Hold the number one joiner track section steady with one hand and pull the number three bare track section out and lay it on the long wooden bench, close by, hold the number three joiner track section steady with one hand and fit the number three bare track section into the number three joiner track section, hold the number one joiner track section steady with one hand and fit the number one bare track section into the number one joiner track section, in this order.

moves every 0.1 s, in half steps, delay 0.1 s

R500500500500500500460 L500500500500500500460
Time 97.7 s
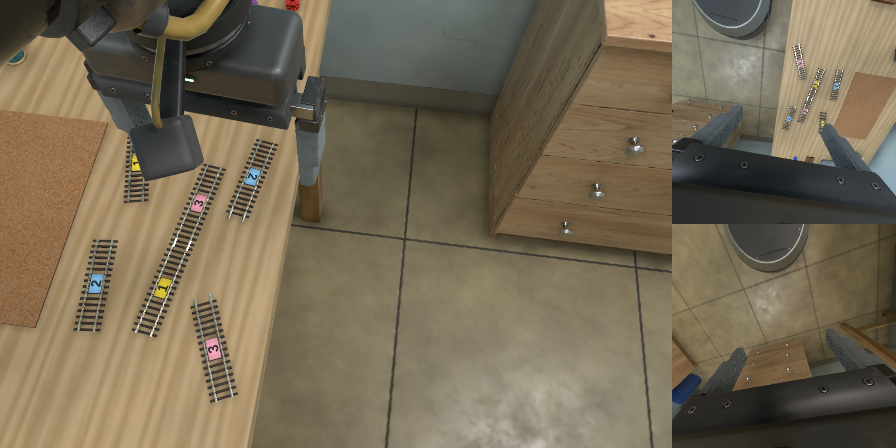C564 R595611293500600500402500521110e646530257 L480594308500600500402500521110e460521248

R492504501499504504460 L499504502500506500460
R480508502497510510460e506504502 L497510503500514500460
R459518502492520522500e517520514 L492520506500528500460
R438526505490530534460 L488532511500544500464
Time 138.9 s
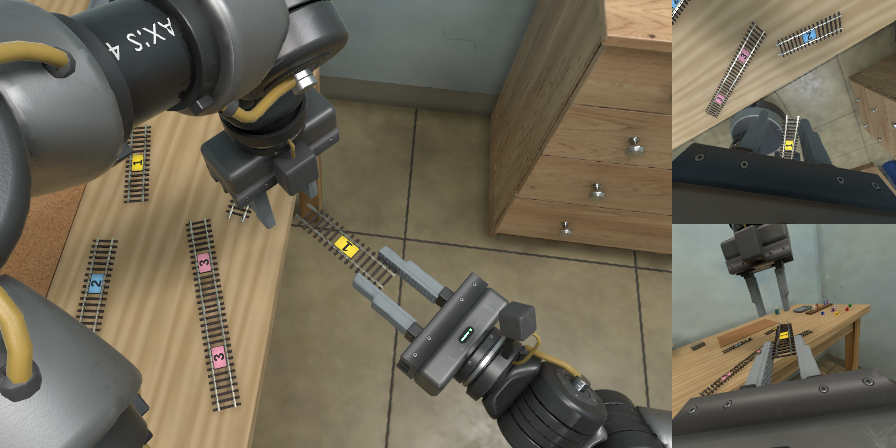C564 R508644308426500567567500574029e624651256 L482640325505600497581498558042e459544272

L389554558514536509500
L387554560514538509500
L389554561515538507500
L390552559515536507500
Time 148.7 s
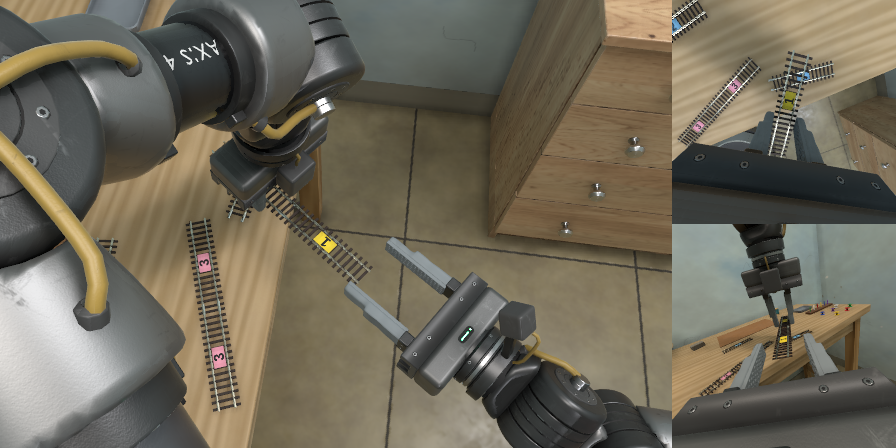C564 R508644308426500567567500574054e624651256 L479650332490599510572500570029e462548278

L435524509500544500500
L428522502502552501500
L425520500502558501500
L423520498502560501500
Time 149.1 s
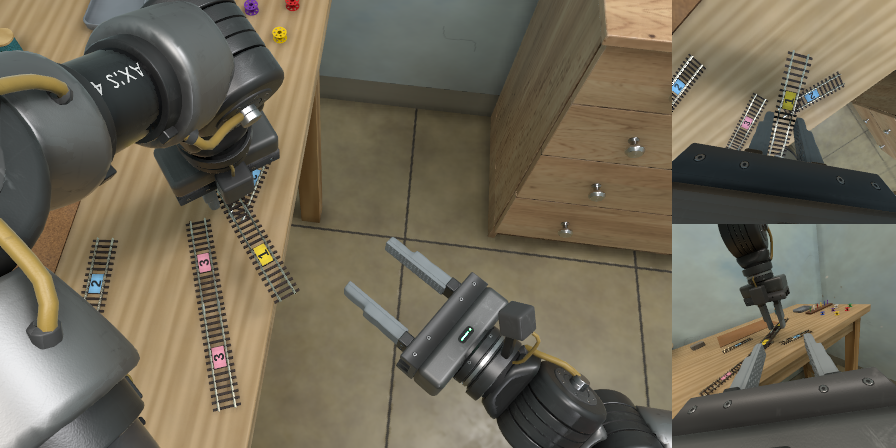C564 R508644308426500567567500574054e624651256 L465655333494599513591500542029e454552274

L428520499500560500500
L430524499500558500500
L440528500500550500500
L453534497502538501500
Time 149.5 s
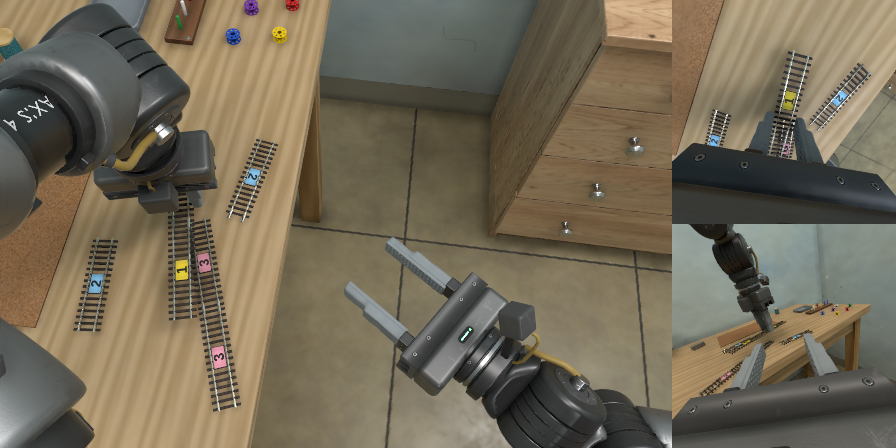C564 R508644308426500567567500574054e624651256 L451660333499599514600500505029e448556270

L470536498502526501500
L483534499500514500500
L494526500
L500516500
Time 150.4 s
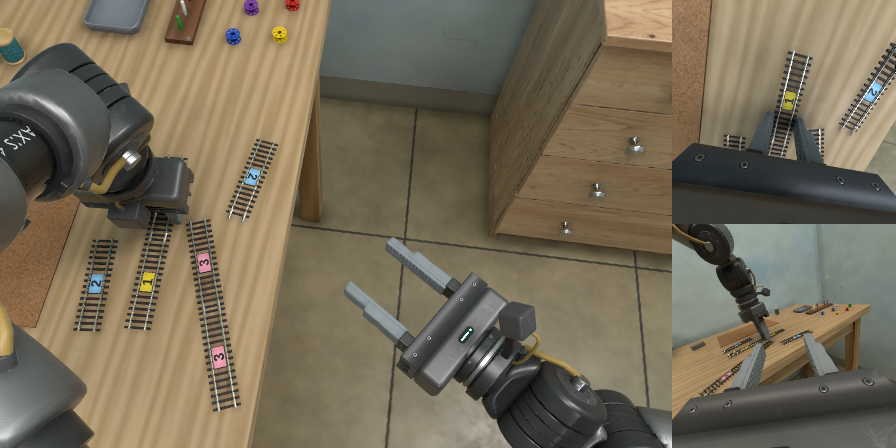C564 R508644308426500567567500574054e624651256 L447667333501599514600500493029e447560272

hold
hold
hold
L503496500
L503486500
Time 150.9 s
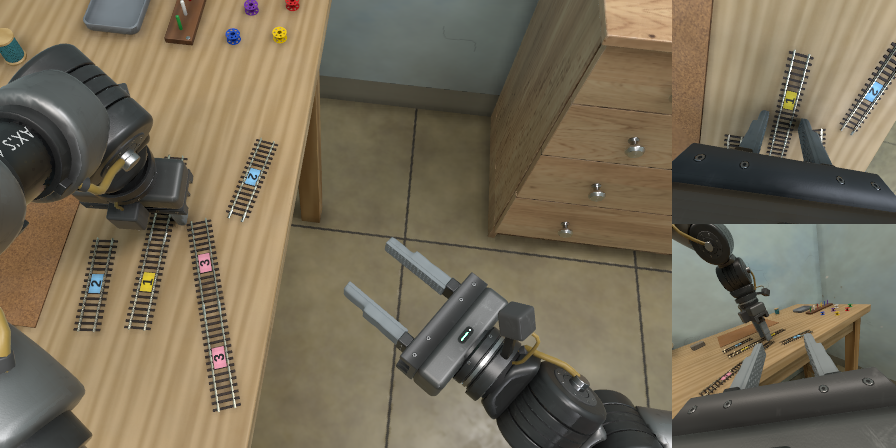C564 R508644308426500567567500574054e624651256 L447667333501599514600500493043e447560271

L504466495
L508442484
L519426469e483458455
L526420454e481452442
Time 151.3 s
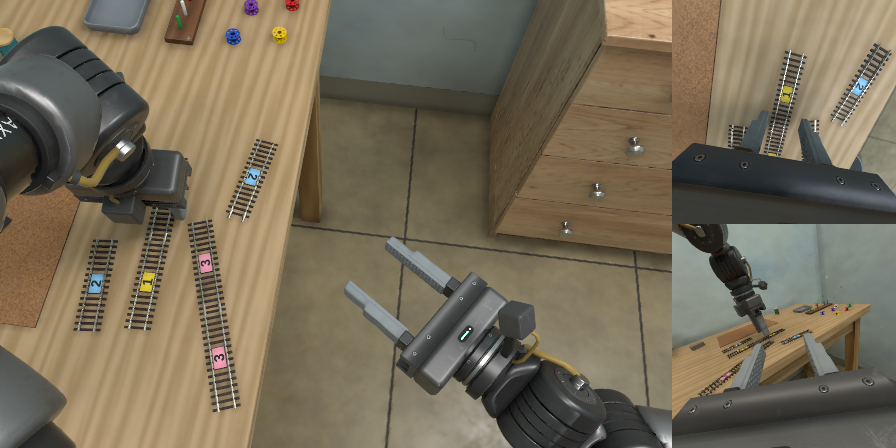C564 R508644308426500567567500574054e624651256 L449658330501599514600500493043e445554266

L527430452
L521448460
L513470475
L506488490
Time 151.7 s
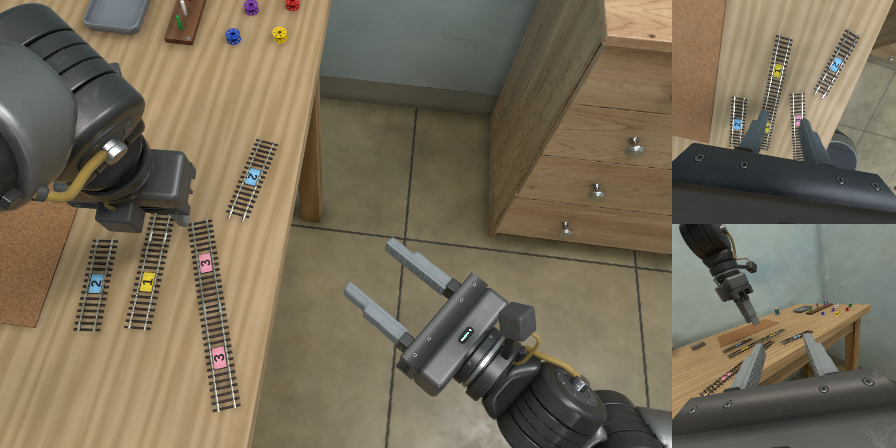C564 R508644308426500567567500574054e624651256 L453647322501599515600500492043e443547257

hold
hold
hold
hold
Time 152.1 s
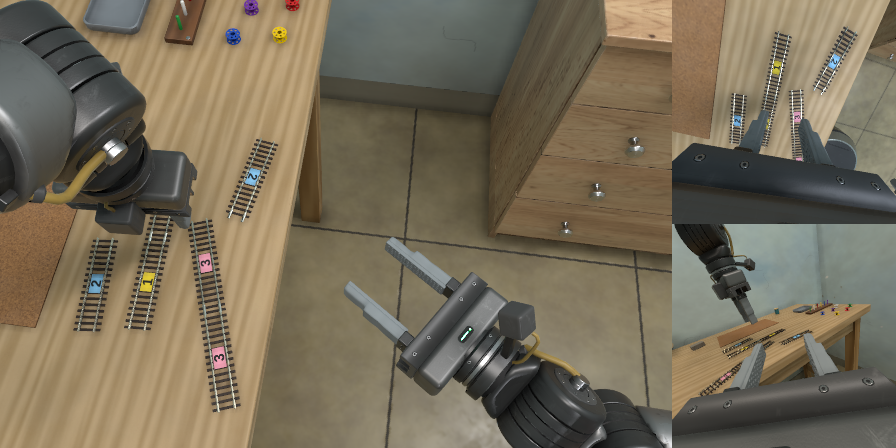C564 R508644308426500567567500574054e624651256 L453646322501599514600500493043e443547257

hold
hold
hold
hold
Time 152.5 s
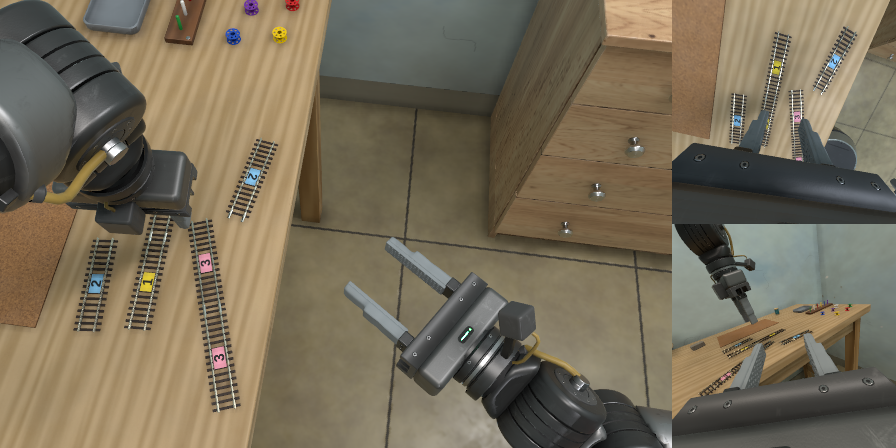C564 R508644308426500567567500574054e624651256 L453646322501599514600500493043e443547257

hold
hold
hold
hold
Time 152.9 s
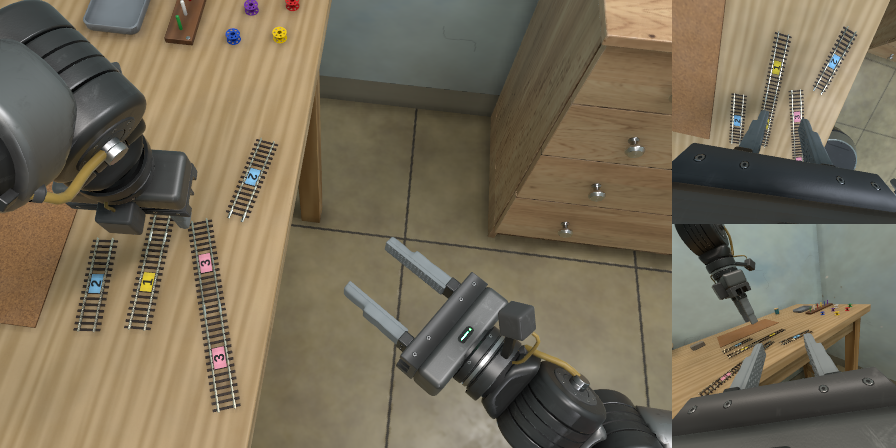C564 R508644308426500567567500574054e624651256 L453646322501599514600500493043e443547257

done
